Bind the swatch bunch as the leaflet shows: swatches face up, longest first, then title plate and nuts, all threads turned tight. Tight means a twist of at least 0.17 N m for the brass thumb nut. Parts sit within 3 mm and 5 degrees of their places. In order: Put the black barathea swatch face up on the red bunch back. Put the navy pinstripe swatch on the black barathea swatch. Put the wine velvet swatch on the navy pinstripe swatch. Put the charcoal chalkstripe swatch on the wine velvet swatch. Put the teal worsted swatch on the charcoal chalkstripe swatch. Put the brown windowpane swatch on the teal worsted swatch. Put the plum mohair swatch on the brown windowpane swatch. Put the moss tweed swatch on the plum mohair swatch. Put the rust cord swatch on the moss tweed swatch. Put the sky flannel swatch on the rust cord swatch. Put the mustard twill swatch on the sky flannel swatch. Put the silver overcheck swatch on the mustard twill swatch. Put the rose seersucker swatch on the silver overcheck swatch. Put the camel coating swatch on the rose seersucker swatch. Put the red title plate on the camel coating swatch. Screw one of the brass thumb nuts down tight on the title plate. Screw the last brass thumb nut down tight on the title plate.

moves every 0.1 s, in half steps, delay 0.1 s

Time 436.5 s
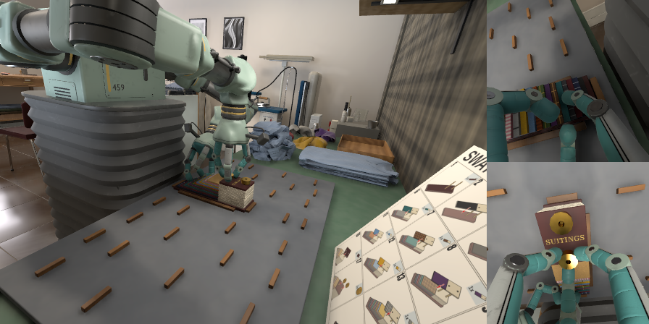C520 R498560390500600500406500467018t500483646i516508646m486509646e461488332 L470571405467566432407491536009t500500646i516490609m484491608e508531512

hold
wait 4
Ri477489486m521486486
Lt500508505
hold
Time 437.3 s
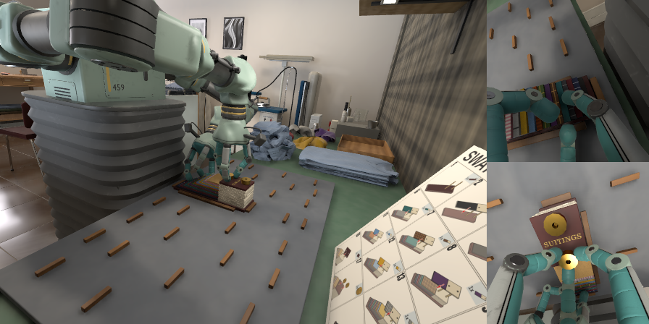C520 R498560390500600500405500470018t500483646i515508646m485509646e461488332 L470571405467566432407491536009t500500646i516490609m484491608e508531512

hold
R498494498500528500500 Lt500508504
R498494498500556500500
R498496498500574500500i476488485m522485485
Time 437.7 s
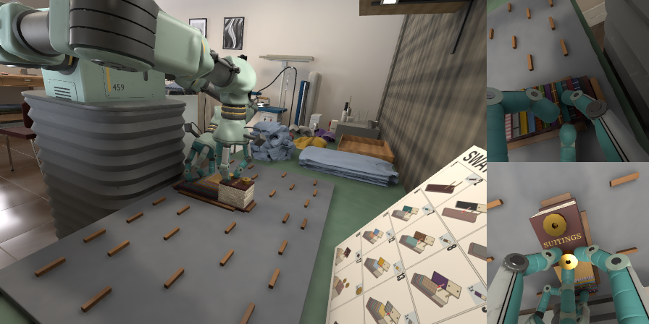C520 R498560390500600500402500479018t500483646i515509646m485509646e461489331 L470571405467566432407491536010t500499646i516490609m484491608e508531512

R498496498500578500500t500518490i476488484m523485484e498528498 Lt500508504
R498496500500578500500i475488484m524485484
R498496500500574500500t500519490i475488483m524485483
R498496500500550500500i474487483m525484483
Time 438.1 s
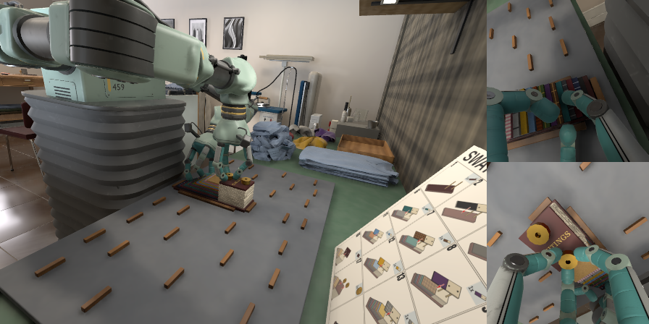C520 R498560390500600500404500527018t500483646i515509646m485509646e460494331 L470571405467566432407491536009t500500646i516490609m484491608e508531512

hold
hold
Rt500522488i471486480m527482480
Rt500523486i470485478m529481478
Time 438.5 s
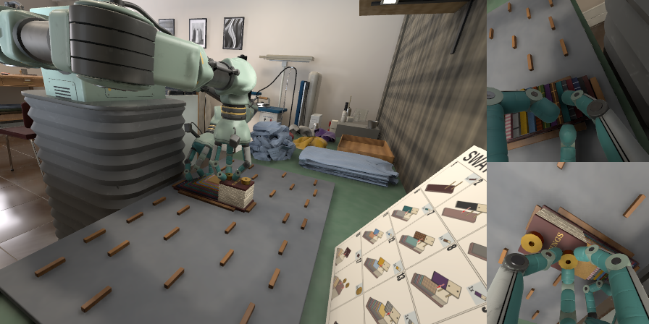C520 R498560390500600500409500542018t500483646i515508646m486508646e460495331 L470571405467566432407491536010t500500646i516490609m484491608e508531512

R498494498500504500500
R498494498500528500500
R498494498500554500500m528482478
R498496500500572498500
R498496500500576498500
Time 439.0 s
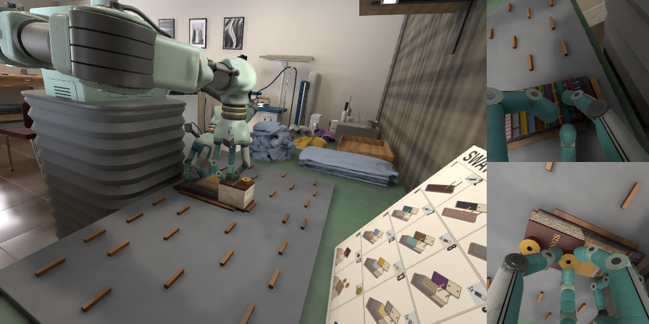C520 R498560390500600500423500564018t500484646i515508646m486509646e460497331 L470571405467566432407491536009t500500646i516490609m484491608e508531512

R496494500500578500500
R498494500500574500500
R498496500500552500500t500523487i469486478m528481478
hold
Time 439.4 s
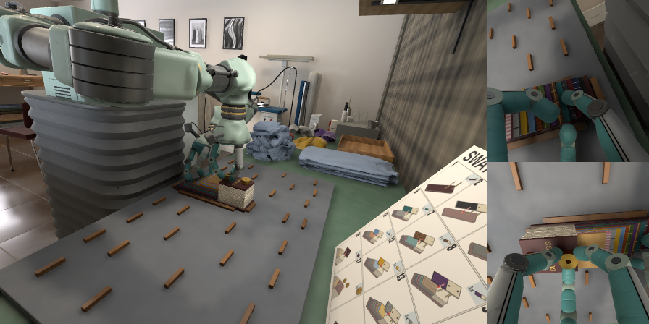C520 R498560390500600500458500591018t500484646i516507646m487509646e460500331 L470571405467566432407491536009t500500646i516490609m484491608e508531512

hold
Ri468487477m527480478
hold
R496494500500504500500 Lt500508505
